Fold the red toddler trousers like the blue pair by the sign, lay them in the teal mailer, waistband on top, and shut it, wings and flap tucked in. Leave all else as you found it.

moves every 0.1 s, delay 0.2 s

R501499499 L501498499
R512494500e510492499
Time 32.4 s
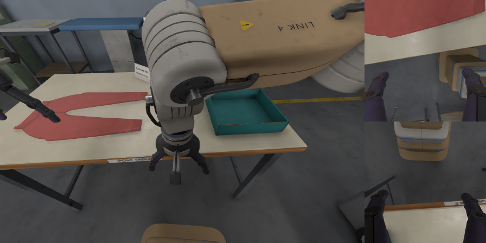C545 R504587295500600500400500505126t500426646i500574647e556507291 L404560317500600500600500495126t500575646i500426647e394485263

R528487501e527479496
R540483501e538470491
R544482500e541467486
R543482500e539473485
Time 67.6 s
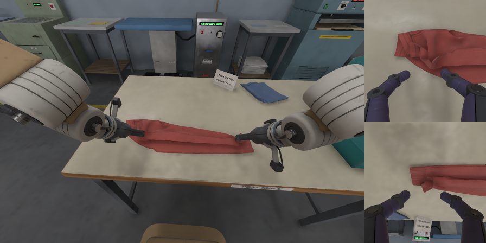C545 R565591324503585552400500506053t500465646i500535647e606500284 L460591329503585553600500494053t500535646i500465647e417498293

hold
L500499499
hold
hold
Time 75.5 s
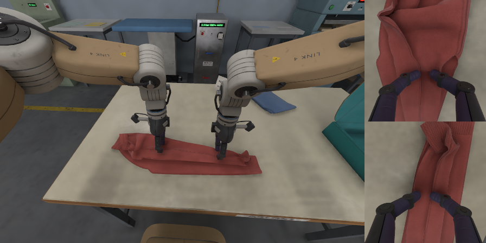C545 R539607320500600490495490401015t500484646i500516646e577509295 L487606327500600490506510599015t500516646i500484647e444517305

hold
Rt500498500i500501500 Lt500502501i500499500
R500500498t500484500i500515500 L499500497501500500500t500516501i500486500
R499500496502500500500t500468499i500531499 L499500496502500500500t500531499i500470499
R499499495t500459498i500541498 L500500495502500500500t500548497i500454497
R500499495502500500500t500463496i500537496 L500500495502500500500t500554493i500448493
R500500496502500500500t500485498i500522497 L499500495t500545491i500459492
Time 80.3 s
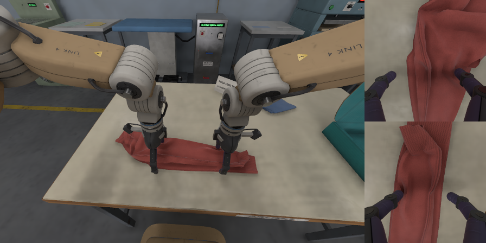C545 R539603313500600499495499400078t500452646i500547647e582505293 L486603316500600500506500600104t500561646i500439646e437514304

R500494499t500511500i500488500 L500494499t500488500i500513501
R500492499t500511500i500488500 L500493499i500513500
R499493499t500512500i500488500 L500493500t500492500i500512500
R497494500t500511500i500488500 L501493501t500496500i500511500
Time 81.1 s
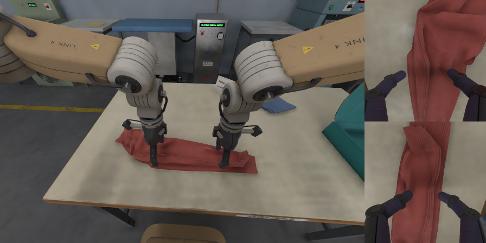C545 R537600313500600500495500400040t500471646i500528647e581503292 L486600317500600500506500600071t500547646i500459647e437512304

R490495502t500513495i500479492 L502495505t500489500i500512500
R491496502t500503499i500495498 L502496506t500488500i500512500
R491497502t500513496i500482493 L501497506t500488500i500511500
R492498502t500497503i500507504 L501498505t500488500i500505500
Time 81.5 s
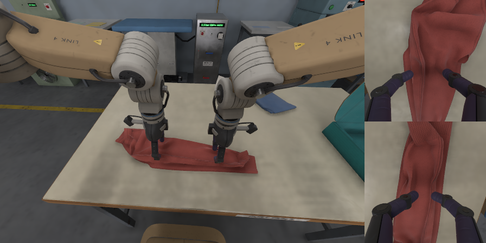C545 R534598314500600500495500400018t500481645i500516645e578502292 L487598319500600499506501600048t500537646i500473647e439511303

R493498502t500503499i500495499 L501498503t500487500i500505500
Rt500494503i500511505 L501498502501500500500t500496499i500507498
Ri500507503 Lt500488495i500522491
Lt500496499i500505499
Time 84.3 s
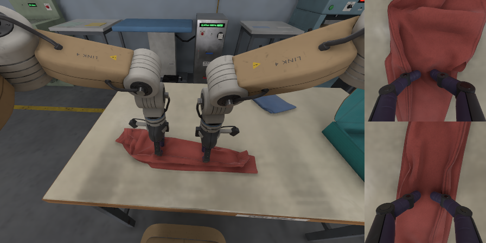C545 R526607319500600500495500400017t500484646i500518646e569509295 L487607325500600501505499600015t500517646i500485646e441516305

Ri500531500
Ri500526498 Lt500500501
Li500497502
hold
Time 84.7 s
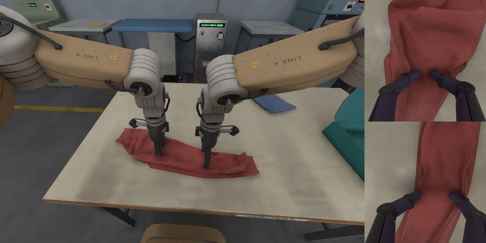C545 R526607319500600499495499400053t500485646i500554648e569509295 L487607325500600501505499600015t500516646i500485646e441516305

R501500498
Lt500501500
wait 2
Li500480500
Li500465501
Li500456501
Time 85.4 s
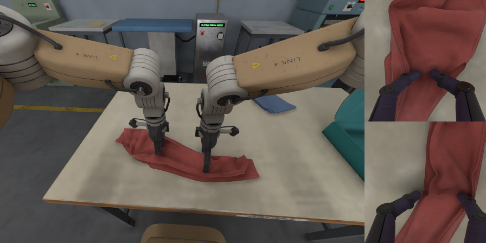C545 R526607319500600500494499400066t500484647i500566647e569509295 L487607325500600500506500600015t500516646i500484647e441516305

hold
Li500471500
Li500477498
Li500480497
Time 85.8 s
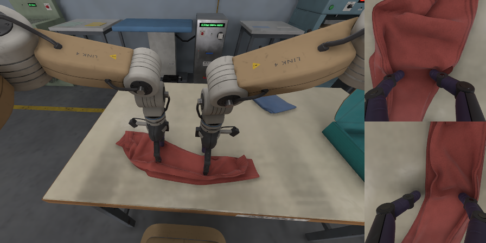C545 R526607319500600499495499400068t500484647i500568647e569509295 L487607325500600500506500600049t500516646i500450649e441516305

Li500482497
Li500487497
hold
hold
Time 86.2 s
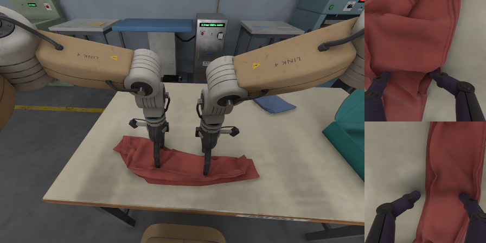C545 R526607319500600499495499400068t500484647i500569647e569509295 L487607325500600500506500600072t500516646i500427646e441516305

hold
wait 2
R501499504 L500499504
R503499509 L499499510
R503499512 L499499512
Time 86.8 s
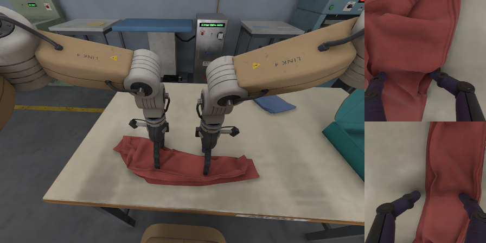C545 R526607319500600500495500400069t500484647i500569647e569509295 L487607325500600500506500600077t500516646i500423645e441516305

R503499511 L499499511
R502499510 L499499510
R502499509 L499499509
R502499508 L499499508
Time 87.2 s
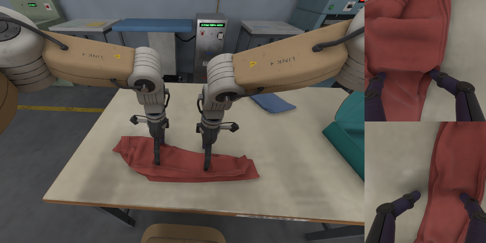C545 R527607323500600499495499400070t500484647i500570646e568510295 L486607329500600500506500600078t500516646i500422645e442516305

R502500506 L499499507
R502499505 L500499505
R501499505 L500499504
R501499504 L500499503
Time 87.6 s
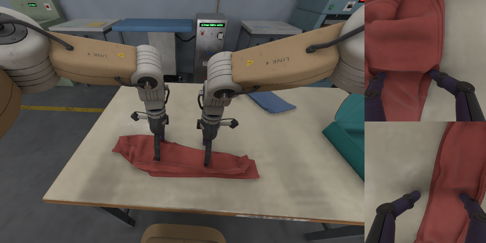C545 R528607327500600499495499400070t500484647i500570646e567511295 L486607333500600500506500600078t500516646i500422645e443517305

R501499502 L500499502
R501497500 L500497500
R501494500 L500494500
R500490499 L500491499
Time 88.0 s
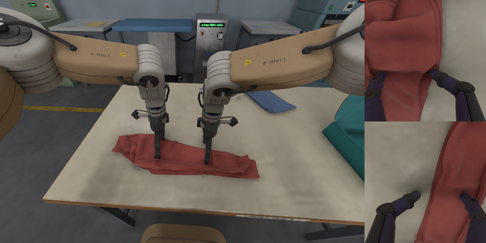C545 R528607329500600499495499400070t500484647i500571646e567512296 L486607335500600500506500600078t500516646i500422645e444517305

R500488499 L500488499
R501487498 L499487499
R503487498 L499487498
R507487496 L498487497
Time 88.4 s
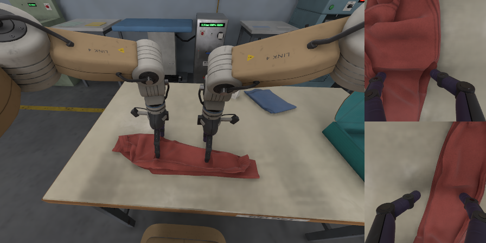C545 R529604329500600500495500400069t500484647i500570646e567510295 L486604335500600500506500600078t500517646i500422645e444515305

R513487493 L497486496
R520486491 L496486495
R524485488 L495485494
R527484487 L494484493
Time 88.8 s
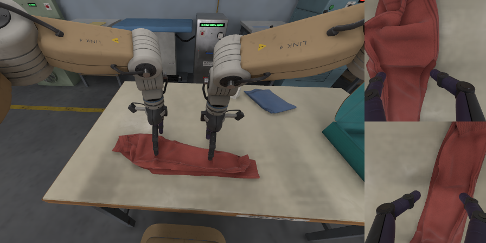C545 R532599328500600500495500400069t500484647i500570646e571506293 L485599335500600500506500600078t500517646i500422645e443512304

R528485487 L493485493e495488495
R519490491 L495490495
R507496495
hold
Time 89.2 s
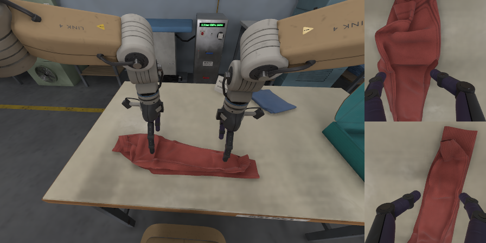C545 R541594324499600501495501400069t500484647i500570646e583500290 L483594333500600501506499600078t500517646i500422645e439507302

hold
R503499498499503501500t500497499i500494500 L500499496t500510500i500510502
R507499497498507502500i500488500e507501500 L500499492i500516502
R509499497497509504500i500488500 L500499491i500515502
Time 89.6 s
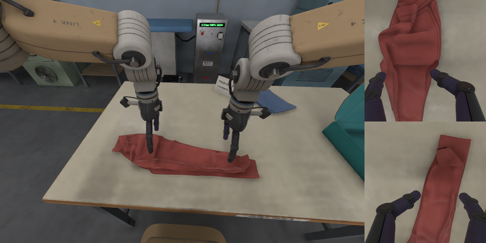C545 R544592323500600500495500400069t500484647i500570646e584499290 L482592332500600500506500600078t500517646i500422645e439506301

R509499497496510504500i500488500 L500499490i500512500
R510499496495511505500i500488500 L500499489i500511500
R511499496495512505500i500488500 L500499489i500511500
R511499496495513506500i500488500 L500499488i500511500
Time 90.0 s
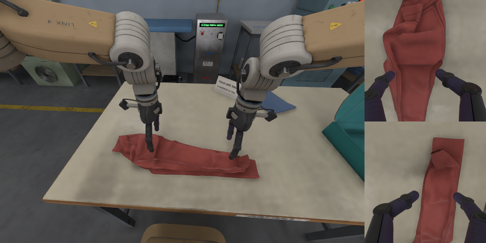C545 R547593322495600496483495402059t500481646i500557647e589500289 L482593330500600500506500600072t500527646i500438647e438506301

R512499496495513506500i500488500 L500499488i500511500
R512500495495514506500i500488500 L499500489i500511500
R512500495494514506500i500488500 L500500488i500512500
R512500495494515506500i500488500 L500500488i500512500
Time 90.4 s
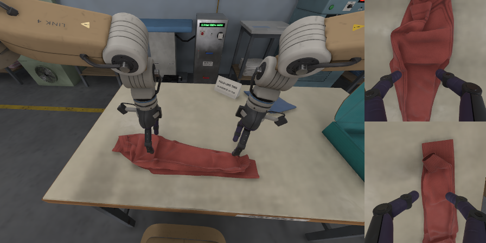C545 R552593321485598490466486407045t500481646i500543647e599503288 L482593325500600501506499600059t500527646i500451647e436506301

R512500495494516507500i500488500 L500500488i500512500
R512500495494516507500i500488500 L500501489i500512500
R512500495494516507500t500502500i500496499 L500501489t500496499i500505499
R511501495493516507500t500513496i500483494 L499500490t500487496i500516496
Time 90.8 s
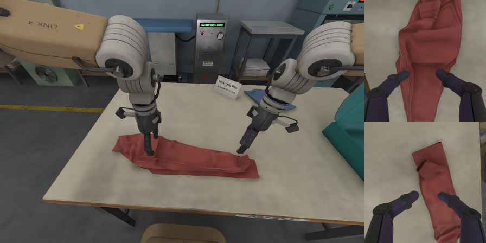C545 R557593319473595487448474418032t500481646i500529647e610508286 L482593321500600501506499600045t500527646i500465647e434506301

R511501495493516507500t500502500i500495499 L499500490t500497499i500505499
R511501495494517507500t500509496i500482494 L499501491t500504501i500502501
R510501494494517507500t500492502i500503503e521512486 L500501492
R509501495494516507500t500494502 L500501493
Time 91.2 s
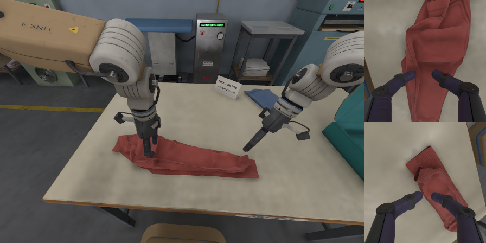C545 R562594317460591486434461436010t500488644i500516644e620514282 L482594317500600501506499600024t500518644i500478645e433506301

R509502495493516508500 L500501494i500499500
R508502495494515507500 L500502494
R508503495495514506500 L500503494
R506504496495512505500 L499503495
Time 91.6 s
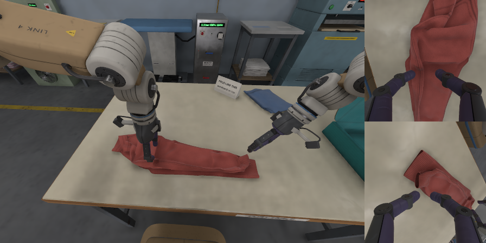C545 R566595316448584489426448457019t500482646i500517646e629519275 L483595314500600500506500600035t500526646i500474647e433507302

R506505496495512505500 L499502495
R506505496496512505500 L499503496
R505505495496511505500 L499503496
R504506495496510505500 L499503496
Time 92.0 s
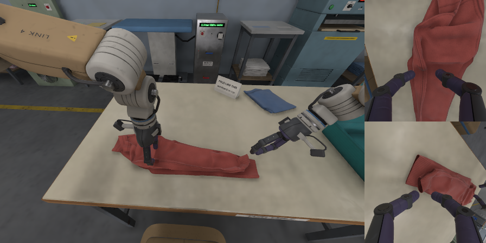C545 R569597314439579493424440476020t500481646i500518646e635525269 L483596312500600500506500600035t500526646i500474646e433507302

R504506497496510505500 L499503497
R504506497496510504500 L499503498
R503505497497509503500 L500503498
R502504497498507503500 L500502498
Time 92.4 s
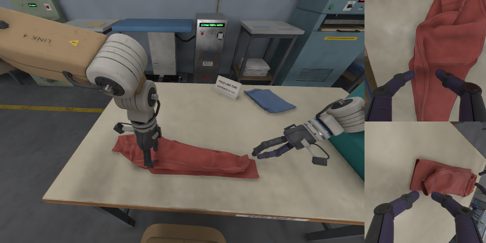C545 R571600313433574499426433491020t500481646i500518646e640530263 L483598311500600500506500600035t500526646i500474646e433509303

R502504497498506503500 L499501498
R501502498499504502500
hold
L499499499
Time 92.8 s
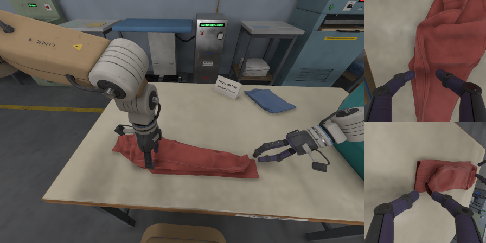C545 R572602312430571503429430502020t500481646i500518646e642533259 L483599311500600500506500600035t500526646i500474646e433509303

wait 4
R498498499
hold
hold
hold
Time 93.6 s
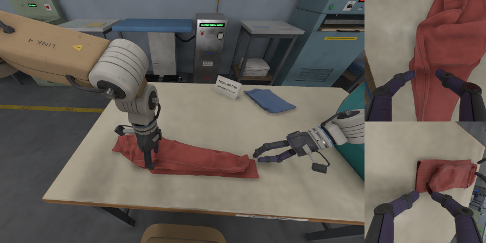C545 R572602313429571504429429503020t500481646i500518646e642533259 L483599311500600500506500600035t500526646i500474646e433509303

R496500499 L499501499
R492501499 L499503499
R489501499 L499504499
R488501500 L499505499
R487501500 L499505499
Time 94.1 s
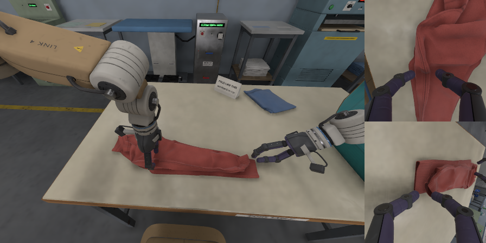C545 R571603312429571504429429503020t500481646i500518646e642533260 L483600311500600500506500600035t500526646i500474646e433510303

R487500500 L499505499
R487499500e496497509 L499505499
R487499500 L499506499
R489499499 L499505499
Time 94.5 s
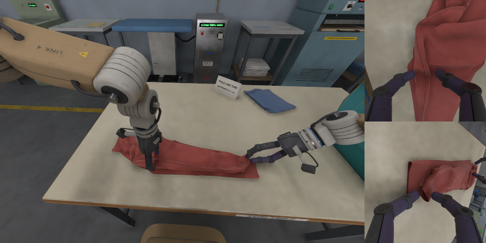C545 R566604313429571504429429503020t500481646i500518646e641534262 L483603311500600500506500600035t500526646i500474646e434512304

R491499499 L499503499
L499501499
hold
R499498499
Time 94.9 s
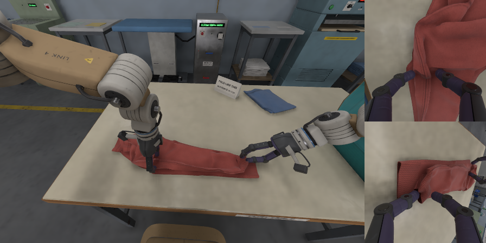C545 R561604313429571504429429503020t500481646i500518646e639533264 L483605311500600500506500600035t500526646i500474646e434513305

hold
Rt500505500i500495500 Lt500495500i500505500
L499499498
R500499499t500505500 L499498497t500495500
Rt500505500i500495500 L499498496t500495500i500505500
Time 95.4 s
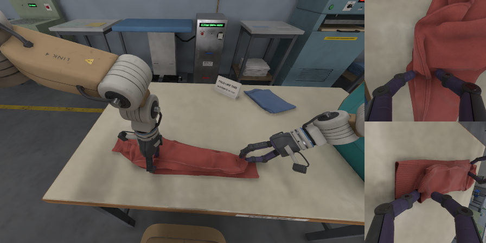C545 R561604313429571504429429503016t500483646i500517647e639533265 L483605311500600500506500600031t500524646i500476646e434514305

Rt500505500i500495500 Lt500495500i500505500
R500498499t500505500i500495500 L499499497t500495500
Rt500505500i500495500 L499499497t500495500i500505500
Rt500505500i500495500 Lt500495500i500505500
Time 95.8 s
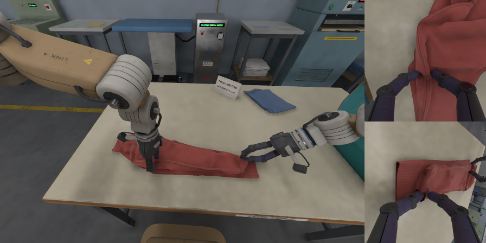C545 R561604313429571504429429503006t500489646i500512647e639534265 L483605310500600500506500600021t500519646i500481646e434513305

Rt500505500i500494500 Lt500495500i500505500
R499499499t500506499i500493499 Lt500495500i500505500
Rt500505499i500495499 Lt500495500i500505500
Rt500515493i500479490 Lt500495500i500505500
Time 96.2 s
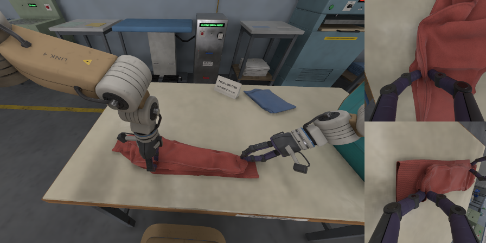C545 R561604313429571504429429503001t500492647i500509648e640533264 L483605310500600500506500600009t500512646i500486647e434513305

Rt500526484i500464476 Lt500495500i500505500
Rt500534476i500453463 Lt500494500i500506500
Ri500454464 Lt500494499i500507499
Rt500533477i500455465 Lt500494499i500508499
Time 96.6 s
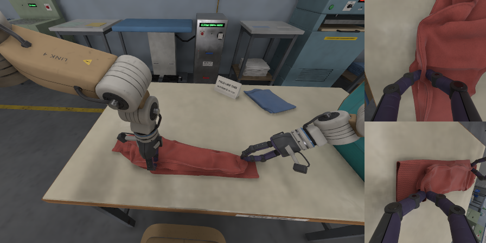C545 R561604313429571504429429503000t500493647i500508648e640534264 L483605310500600500506500600001t500507647i500490648e434513305

Lt500490495i500515493
Lt500478488i500531482
R498498499500500500500i500457467 Lt500467478i500545467
Lt500465476i500547463
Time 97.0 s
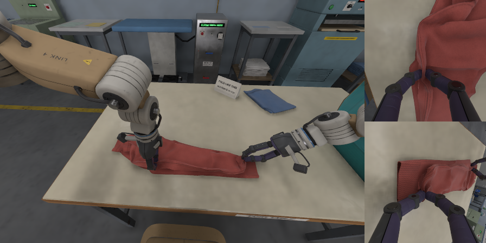C545 R561604313429571504430429503000t500493647i500507646e639534265 L483605310500600500506500600000t500507648i500490649e434513305

Ri500458468 Li500547464
Lt500466477
R499498499
hold
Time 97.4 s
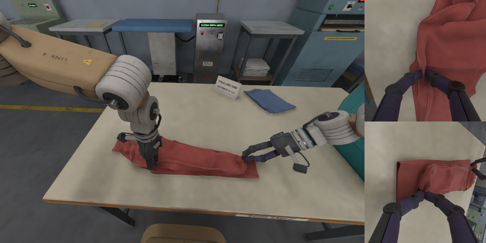C545 R561604313429571504430429503000t500492647i500505646e639534265 L483605310500600500506500600000t500506647i500491648e434513305

hold
hold
hold
hold
hold
hold
hold
hold
hold
hold
hold
hold
hold
hold
Rt500535477
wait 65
R500498499 L499496498501500500500
R502497498 L498494497502500500500
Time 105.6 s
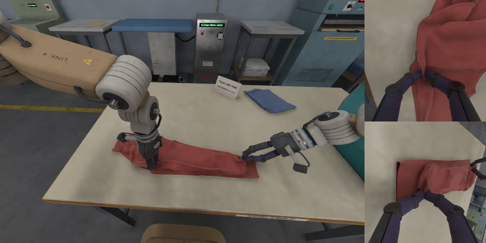C545 R561604313429571504429429504000t500492648i500505646e640533264 L483605310500600500506500600000t500506647i500491648e434513305

R503496498 L498493496504500500500e500491497
R503496498 L499493496504500499500
R503496498 L499492495504500499500
R503497497 L498493495505500500500
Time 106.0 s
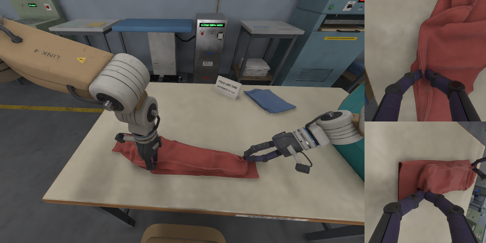C545 R563603313429571504429429504000t500492648i500505646e640533264 L483603309500600504506496600000t500506647i500491648e434511304

R503497497 L498494495506500500500
R504497497 L498495494506500499500
R504497497 L498497493505500499500
R504498497 L498499492505500500500
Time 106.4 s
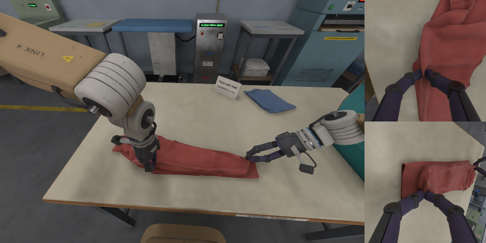C545 R564603312429571504429429504000t500492648i500505646e641533262 L483601307501599512505488599000t500506647i500491648e434509303

R504499497 L498500491506500500500
R504500497 L498501491506500500500
R504500496 L497501491506500500500
R504501496 L497502491506500500500e513492496
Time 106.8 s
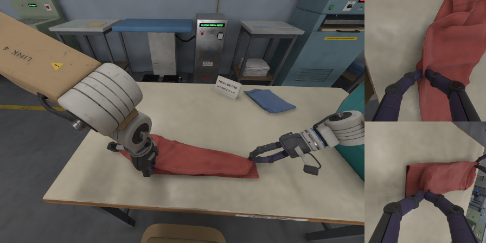C545 R566603311429571504429429504000t500492648i500505646e642533261 L482601305501598520505480598000t500506647i500491648e436507302

R503501496 L498502492505500499500i500546464e514491494
R503502497 L498503493505500499500e513494496
R502502497 L498505494504500500500
R502502497 L498507494504500500500
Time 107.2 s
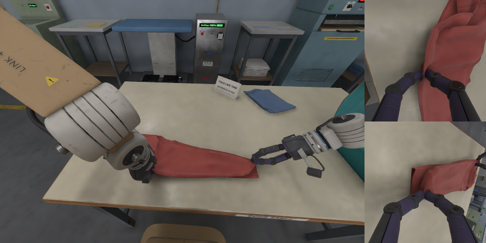C545 R568604310429571504429429504000t500492648i500505646e642534259 L481602302501596527505473596000t500506647i500491648e441504301

R502501497 L499507495504500500500
R501501497 L499505496503500500500
L499503497502500500500
hold
